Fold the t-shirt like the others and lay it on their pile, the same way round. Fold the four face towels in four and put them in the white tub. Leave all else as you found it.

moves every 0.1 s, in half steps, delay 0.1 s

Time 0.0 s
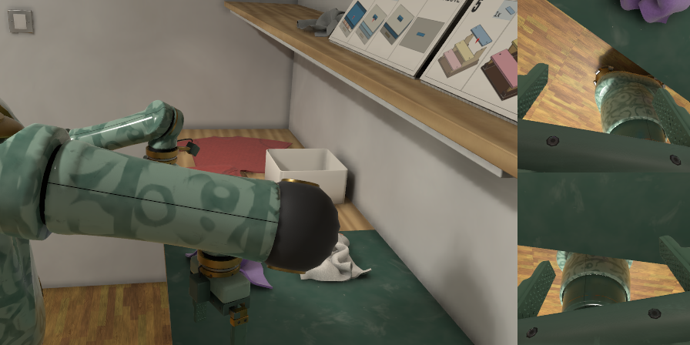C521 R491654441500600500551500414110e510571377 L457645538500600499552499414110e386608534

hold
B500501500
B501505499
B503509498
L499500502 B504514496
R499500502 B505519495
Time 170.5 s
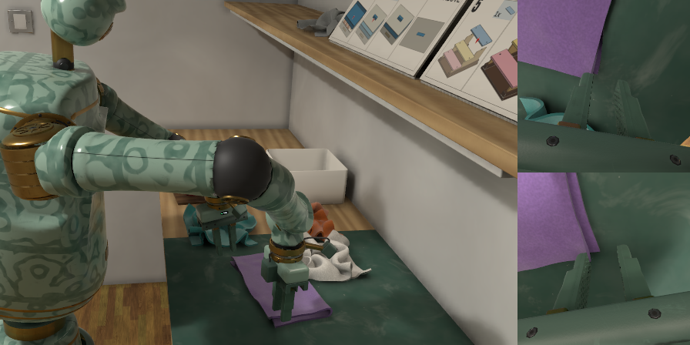C521 R523671490500600500534500406029e496576435 L492671553513599505407514465028e454628615

R514480508 L491462508496482505500
R514484508 L492464512496478505505
R512486508 L491464516496476505500e505472518
R512486510500500500503 L489464522496476505500
R513488512 L487466529496478505500
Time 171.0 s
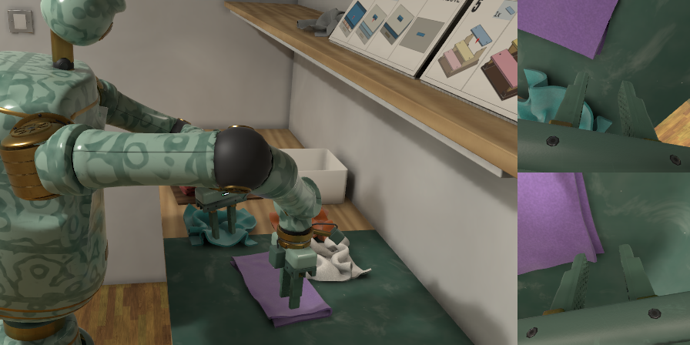C521 R526667492500600499534499406036e496574438 L490662556508600504415509448033e456620620

R515488513 L488468532496478505504
R514490515 L489470536496476505500
R514492515501500498503 L488472540496476507500
R514496515 L487474542496478505500
R513496512500500500500 L490478541498480506503
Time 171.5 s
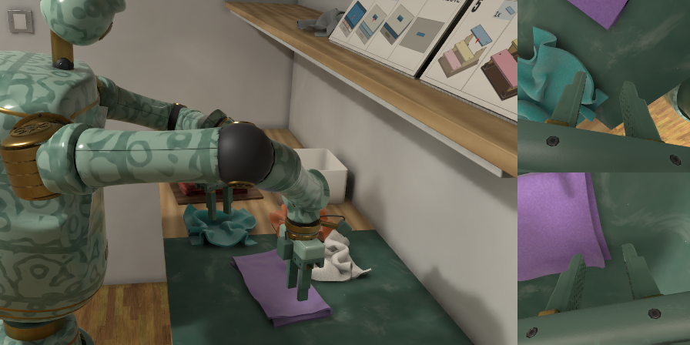C521 R530664496500600499535499406039e497574442 L487654565503600502428503430037e452611629

R512498510 L492482533499486504500
R508498509 L492486525499488504500
L495494515
L498498506
R500500500
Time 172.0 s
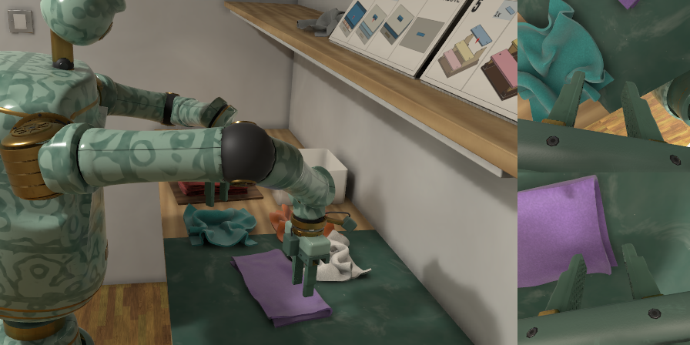C521 R532664498500600499535499406039e498575444 L485650572500600500436500423040e449608634

hold
hold
R499506502504502501500
R501516504506502502500
R501526504508502502500
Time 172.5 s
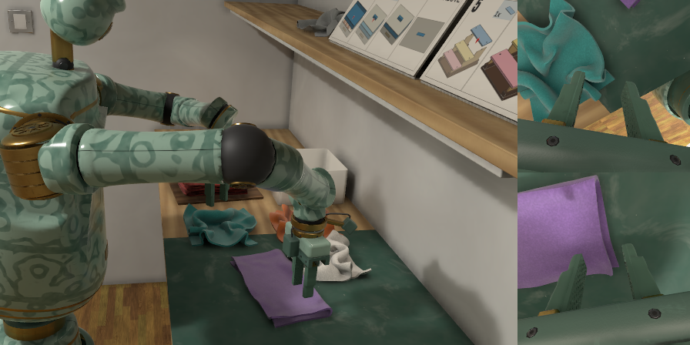C521 R533666499499600501534502406039e498577444 L485650572500600501436500423040e449607634

R500530506510502503500
R500536506513502504500
R500540506513502504500
R499538504
R500534500
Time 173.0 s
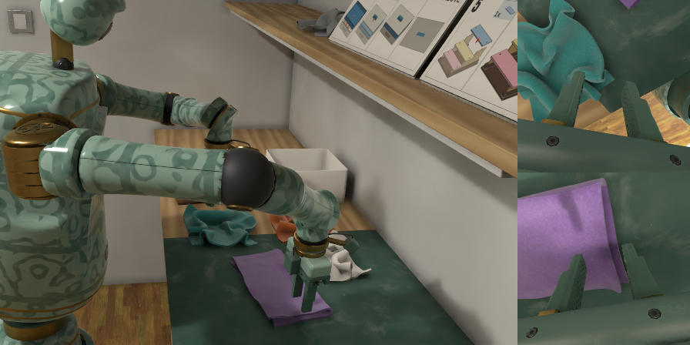C521 R533676500496599510532511406039e498585443 L485650572500600501436500423040e449607634

R500528500
R498520499
R498510499
hold
hold
